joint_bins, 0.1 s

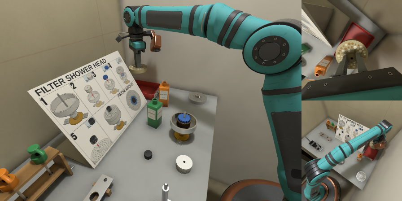R joints 16 24 66 0 90 111, 866 -233 179, 0 0 -100, 80 -61 0, 25. Camera 430 411 458, 41 -73 -56, -88 -48 -1

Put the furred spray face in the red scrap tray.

128 130 132 128 121 128 0
